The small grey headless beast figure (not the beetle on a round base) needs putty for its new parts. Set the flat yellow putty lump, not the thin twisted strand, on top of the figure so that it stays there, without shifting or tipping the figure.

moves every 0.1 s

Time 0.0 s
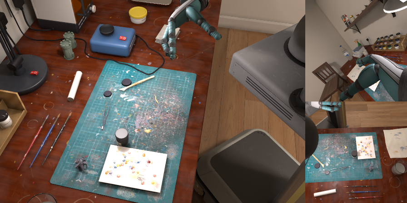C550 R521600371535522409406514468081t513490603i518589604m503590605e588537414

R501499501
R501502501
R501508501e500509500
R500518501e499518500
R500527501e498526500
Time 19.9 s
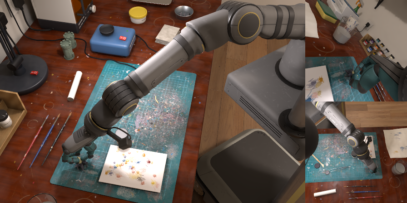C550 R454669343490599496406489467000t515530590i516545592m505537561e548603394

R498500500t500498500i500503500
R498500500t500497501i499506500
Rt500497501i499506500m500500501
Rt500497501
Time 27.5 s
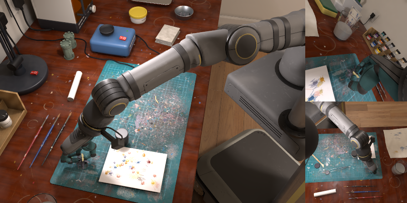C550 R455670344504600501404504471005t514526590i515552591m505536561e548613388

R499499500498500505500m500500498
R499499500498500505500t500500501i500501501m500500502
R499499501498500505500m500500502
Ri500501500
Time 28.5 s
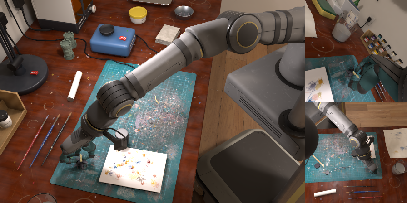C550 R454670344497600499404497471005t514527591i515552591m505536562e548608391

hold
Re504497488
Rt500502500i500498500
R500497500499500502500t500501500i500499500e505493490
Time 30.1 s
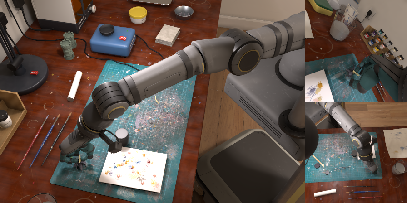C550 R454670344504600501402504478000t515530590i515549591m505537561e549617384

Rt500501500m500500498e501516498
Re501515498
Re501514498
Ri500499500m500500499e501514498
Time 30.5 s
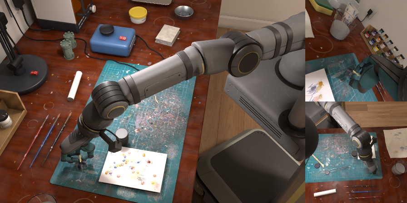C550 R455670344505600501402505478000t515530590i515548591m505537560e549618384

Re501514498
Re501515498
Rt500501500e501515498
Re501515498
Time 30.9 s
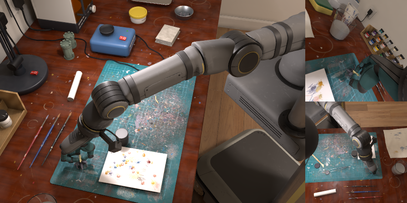C550 R455670344505600501402505478000t515530590i515548591m505537559e549618384

Re501515498
hold
R502499502500500499500t500500499i500501500m500500501
R503499502t500499500i500502500m500500502
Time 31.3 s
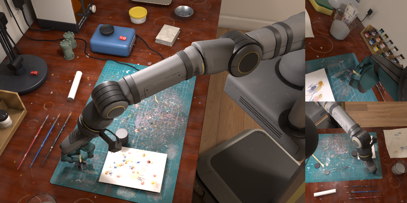C550 R455670344505600501403506478000t515531590i515548591m505537559e549618384

Rt500498500m500499503e500504500
R502499501500500499500i500502500m500500502e501504499
Rm500500502e500508499
hold
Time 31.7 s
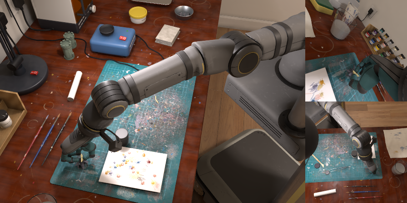C550 R455670344506600501403507478002t515529590i515550591m505536562e549618384

hold
hold
hold
R499499500499500503500t500501500
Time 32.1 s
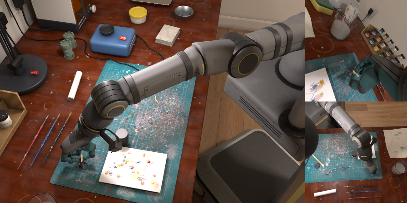C550 R455670344506600501403507478002t515529590i515551591m505536563e549619384

R499499500498500506500t500502500i500499500m500500498
R500498501498501506500i500498500m500501500
R502499501499502504500i500499500m500500499
R501500501500503500500i500499500m500500499
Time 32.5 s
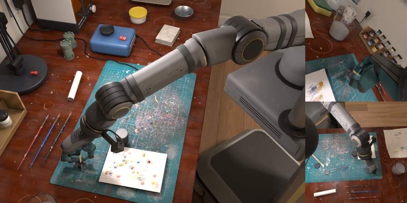C550 R455670344501600500402501480000t515530590i515549591m505537562e550609385

R501500501501503497500m500500501
R501500501501502495500i500499500m500500499
R502501502501501495500
Ri500499500m500500498e501532495
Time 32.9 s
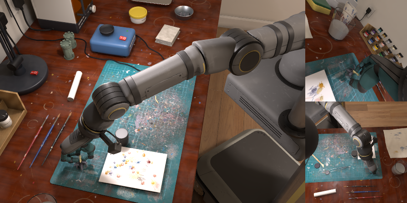C550 R455670344505600501402505482000t515531590i515549591m505537561e549616384

hold
Rt500501500m500500499
Rm500500499
R502501501i500499500
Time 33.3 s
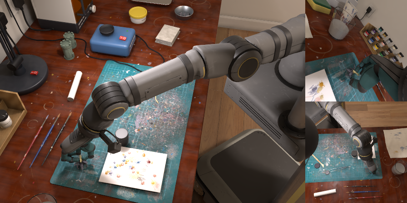C550 R455670344506600501402506482000t515531590i515549591m505537559e549621383

hold
hold
R502501502500500499500t500500499m500500501
R503501502500500498500t500498500i500501500m500500502
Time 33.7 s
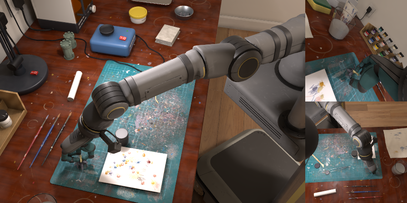C550 R455670344506600501402506482000t515531590i515549591m505537559e549621383

Rt500497500i500502500
Rm500500502
Rt500497500i499502501
Rt500499500i499502501
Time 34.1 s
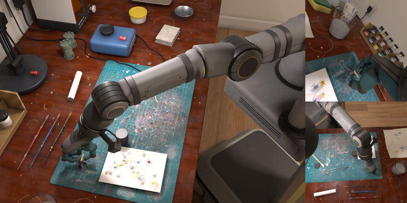C550 R456670344508600501402508482003t515528590i515550591m506536562e549621383

hold
hold
R500501502500500500500t500501500i500500501e499491503
R500501501500500501500t500502499i500499500m500500499e499485503
R499500501m500500498e499488504
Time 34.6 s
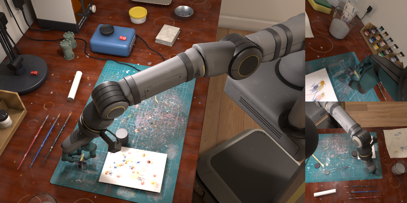C550 R456670344507600501402507482002t515529590i515550591m506537562e549619384

R499500499500500502500e500494501
R498500499499500503500t500501500m500500498
R499500499499500504500
R500500500499500505500
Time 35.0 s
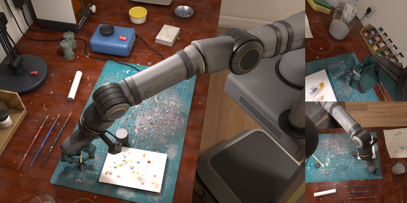C550 R455670344505600501402505482001t515530590i515549590m506537560e549615384

R501500501499500506500
hold
hold
hold
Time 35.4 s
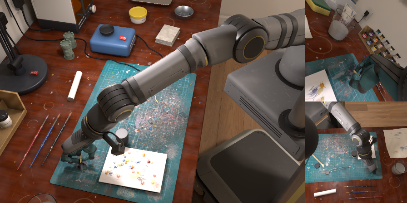C550 R455670344499600500402499482000t515530589i515550591m506537559e550608385

hold
hold
R501500501500500498500
R501500501500500497500
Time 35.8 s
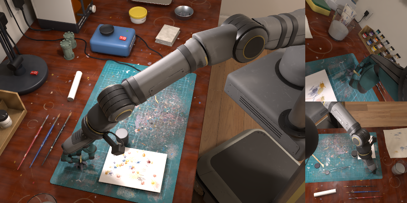C550 R455670344500600500402500482000t515530589i515550591m506537559e550608385

R501500501501500495500
R501501501501500495500
hold
hold
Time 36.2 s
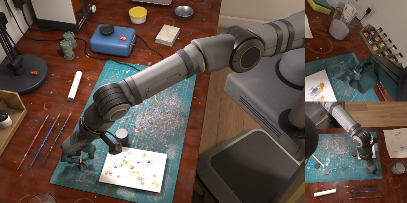C550 R455670344505600501402505482000t515530589i515550590m506537559e549615384

hold
R501500502
hold
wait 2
R502500502500500501500m500500501
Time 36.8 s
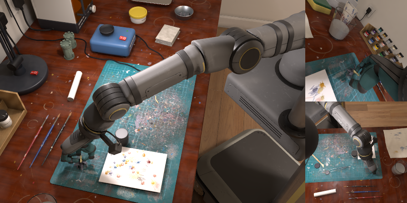C550 R455670344505600501402505482000t515530589i515550590m506537559e549616384

Rt500498501i500501501m500500502
R502501502499500502500t500497501i500502501
Rm500500502
hold
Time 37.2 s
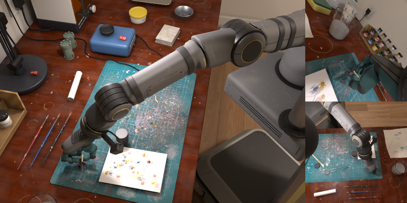C550 R455670344503600500402503482003t515528590i516550590m506536561e549611385

R501500501500500500500i499502502
Ri499503502
hold
Ri499503502
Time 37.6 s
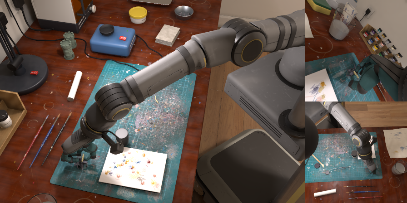C550 R455670344503600500402503482004t515527590i515551591m506536562e549610385

hold
Ri499502502
hold
hold
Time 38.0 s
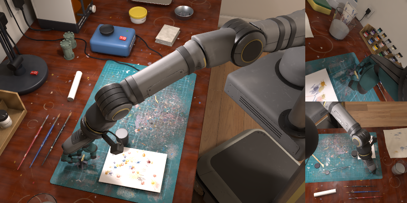C550 R455670344503600500402503482005t515527590i515553593m506536562e549610385

hold
Ri500499500
hold
R501499501
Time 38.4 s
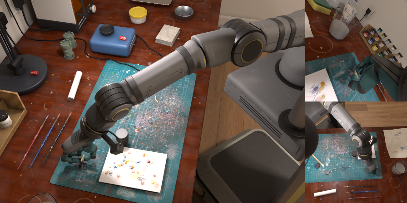C550 R455670344503600500402503482005t515527590i515552592m506536562e549611385

R501498501
R500497501i500500499
R500496501
R500496501500500501500
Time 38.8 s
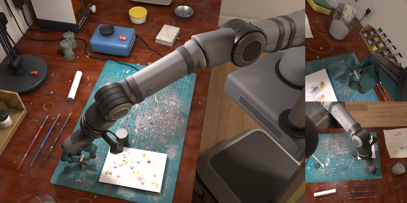C550 R455670344503600500402503482005t515527590i515552592m506536562e549611385

R500496502499500502500
R499495502499500503500
R499495502499500503500
hold
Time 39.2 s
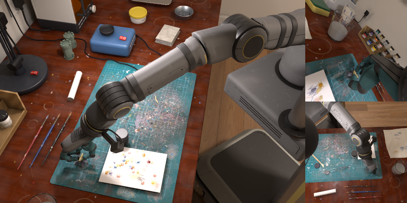C550 R455669344501600500402501482005t515527590i515552591m506536562e550608386

hold
hold
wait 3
R501499502
hold
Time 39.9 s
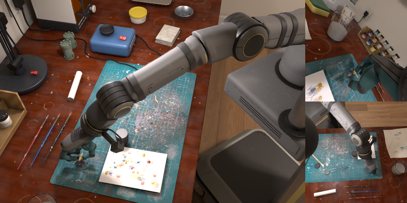C550 R455668344500600500402500482005t515527590i515552591m506536562e550607386

hold
R501500501
R501500501
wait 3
R501499500500499500500
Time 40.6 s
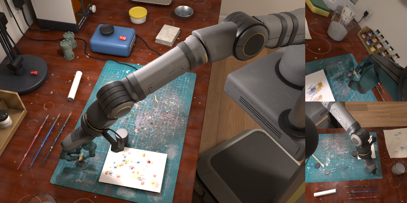C550 R455668344500600500402500482005t515527590i515552591m506536562e550607386

R501499498500498500500
R501499497500497499500
R500500496500497499500
hold
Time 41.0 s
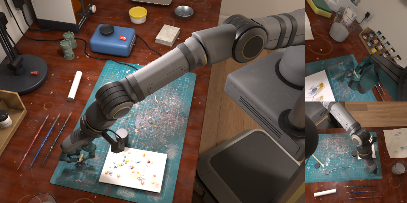C550 R455669343501600500402501479005t515527590i515552591m506536562e549608386

R501501499500499499500
R501502501
R501502502500500499500
R500502503500500499500
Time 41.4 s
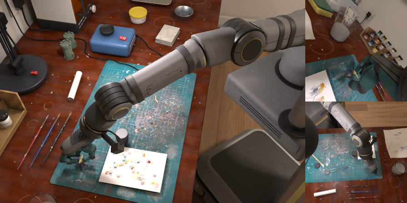C550 R455669343502600500402502478005t515527590i515552591m506536562e549610385

R501502503500500498500
hold
hold
hold
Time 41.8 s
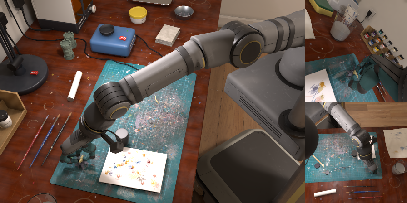C550 R455670343503600500402503478004t515528590i515552591m506536562e549612385

hold
R500499500500500504500
R500499500499500508500
R501499501498501511500
R502499502497502512500
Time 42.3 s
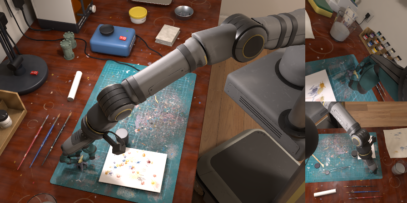C550 R455670343497600499402497478004t515527590i515552591m506536562e550606386

R502498502
Rt500499501
hold
hold
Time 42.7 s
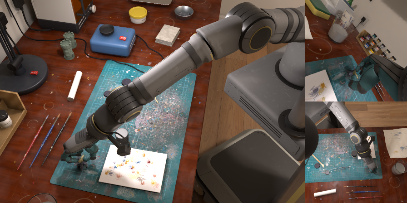C550 R455669343490599498403490480005t515527591i515552591m506536562e552601385

hold
Rt500503499i500497500
Rt500502499i500499500
Ri500499499m500500499
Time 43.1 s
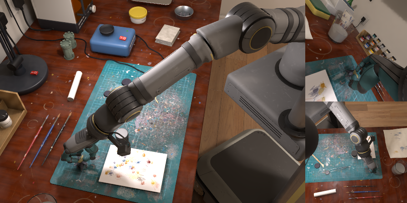C550 R455669343490599498403490480003t515528590i515551592m506536562e552601385

Ri500499499m500500498
Ri500498500m500500501
R501499501i500499500m500500501
R501499502500501499500m499500500
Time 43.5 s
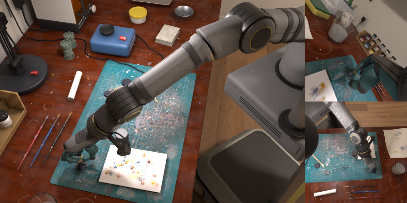C550 R455670343490599498403490480002t515529590i515550591m506536562e552601385

R501500501501501496500m500500501
R500500501501502493500t500501500i500499500m500500499
R500500501502501491500
R500500502502501491500m500500498
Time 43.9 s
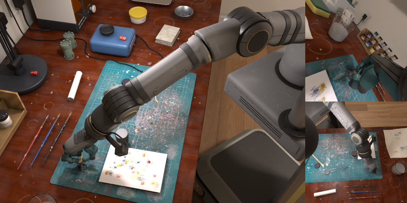C550 R455670343494600499402494481001t515529590i515549591m505536561e551604385

R500500502502500491500m500500498
R500500502501500492500i500499500
R501501502
Rt500501500
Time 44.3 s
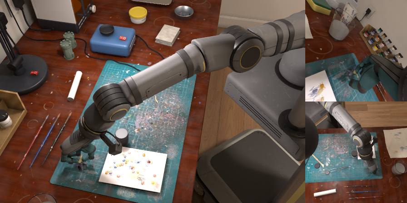C550 R455670343504600501402504482000t515529590i515549591m506536559e549616384

hold
Ri500499500
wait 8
R502500502500500499500i500501500m500500501
Rt500499500i500502500m500500502e501515497
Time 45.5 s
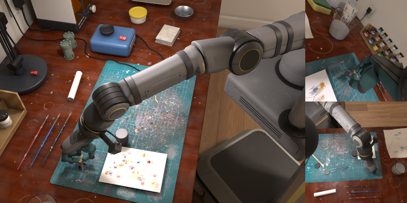C550 R455670344506600501402506482000t515530590i515549591m506536560e549616384

Rt500498500i500503500e501517497
R502500501500500499500t500497501m500500502
Ri499503501e502514496
R501500501t500499500
